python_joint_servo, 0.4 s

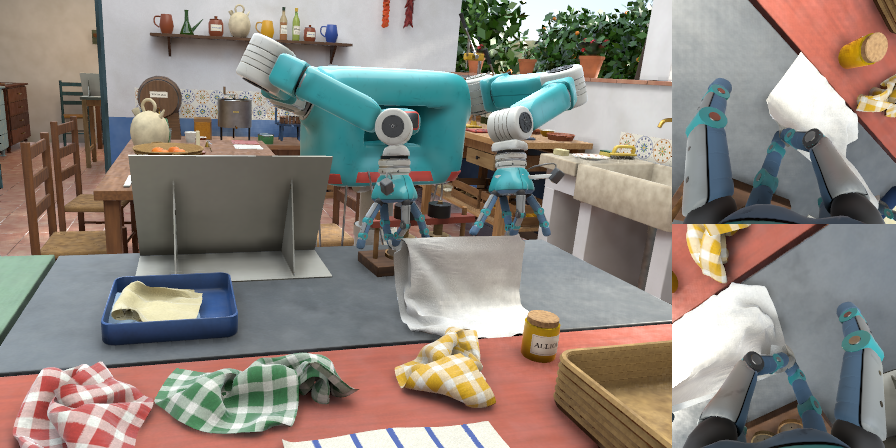R joints 96 48 -101 90 -87 62 50, 539 -191 137, 19 -1 -98, -96 -20 -18, 0, tips 0 -2 121, 75 0 122, 0 6 125, -75 0 122. L joints 95 29 -92 77 -94 65 63, 564 54 150, 29 -4 -96, 95 -11 30, 0, tips 0 3 122, 75 0 122, 0 -4 127, -83 0 119. Torso joints 476. Base. Camera 1489 -644 452, -91 32 -26, 32 95 4
right.servo_j([1.672, 0.835, -1.754, 1.574, -1.514, 1.086, 0.865])
right.gripper.move(0.000)
right.move_thumb(0.000, -0.002, 0.121)
right.move_index(0.075, 0.000, 0.122)
right.move_middle(0.000, 0.006, 0.125)
right.move_ring(-0.075, 0.000, 0.122)
left.servo_j([1.667, 0.509, -1.609, 1.349, -1.637, 1.139, 1.105])
left.gripper.move(0.000)
left.move_thumb(0.000, 0.003, 0.122)
left.move_index(0.075, 0.000, 0.122)
left.move_middle(0.000, -0.004, 0.127)
left.move_ring(-0.083, 0.000, 0.119)
torso.move(0.476)
base.move(0.000, 0.000, 0.000)

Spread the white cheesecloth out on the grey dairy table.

right.servo_j([1.628, 0.837, -1.782, 1.667, -1.545, 1.065, 1.017])
right.move_thumb(0.000, 0.022, 0.100)
right.move_index(0.076, 0.000, 0.122)
right.move_middle(0.000, -0.035, 0.081)
left.servo_j([1.616, 0.516, -1.630, 1.434, -1.632, 1.144, 1.158])
left.move_thumb(0.000, -0.024, 0.098)
left.move_middle(0.000, 0.044, 0.080)
left.move_ring(-0.085, 0.000, 0.117)
